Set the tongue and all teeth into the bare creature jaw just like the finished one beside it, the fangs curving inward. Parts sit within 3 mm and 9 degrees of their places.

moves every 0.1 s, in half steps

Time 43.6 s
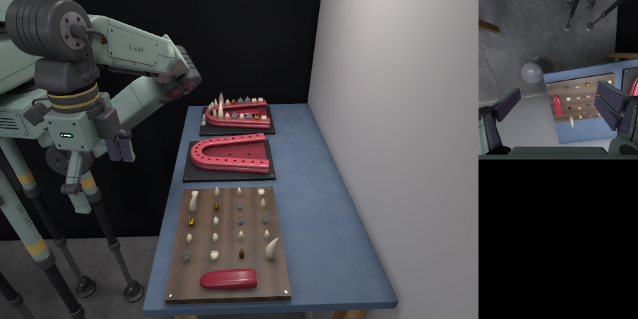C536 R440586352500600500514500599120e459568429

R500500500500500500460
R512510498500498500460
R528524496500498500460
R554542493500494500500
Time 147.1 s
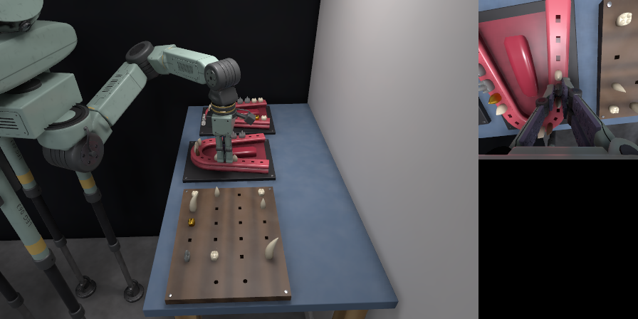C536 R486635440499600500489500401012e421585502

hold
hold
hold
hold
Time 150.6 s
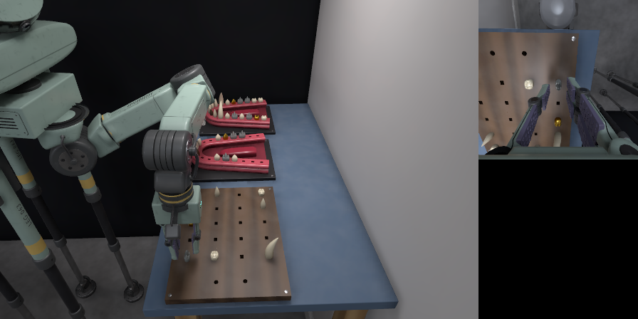C536 R467637359500600500400500496030e466586449

R500532500
R500524500
R500516500500502500470
hold
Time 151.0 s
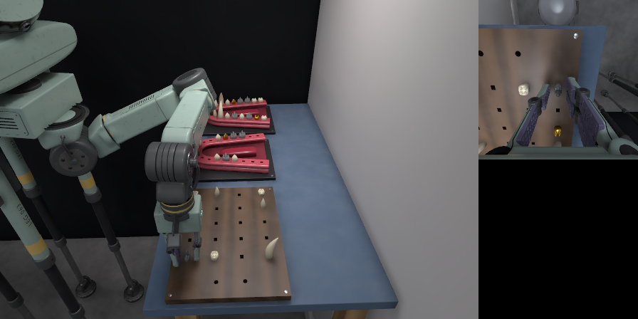C536 R467642359500600500400500497029e466588449

hold
hold
hold
hold
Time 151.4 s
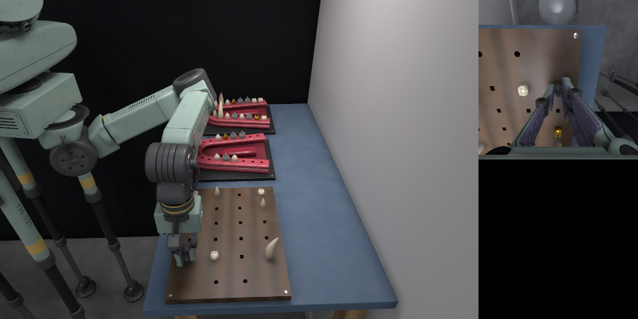C536 R467642359500600500400500497012e466588449

hold
hold
R500498500
R500488500
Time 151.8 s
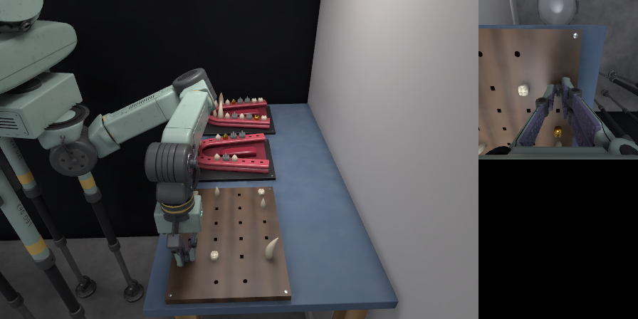C536 R467642359500600500400500497012e466588449

R500474500
R500454500
R501438504500498500500
R508432521500488500500
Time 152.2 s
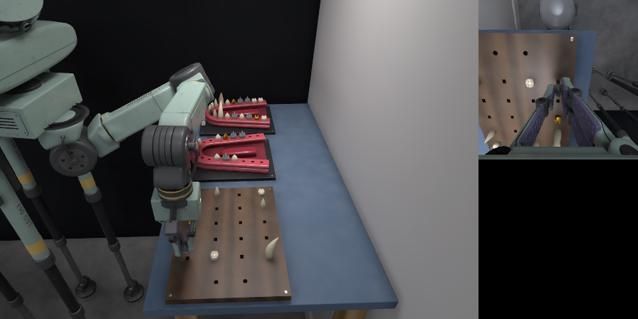C536 R467631359500600500400500496012e465584449

R517432541502478500500
R529446572502462500500
R539462598500450500500
R544480615500442500500
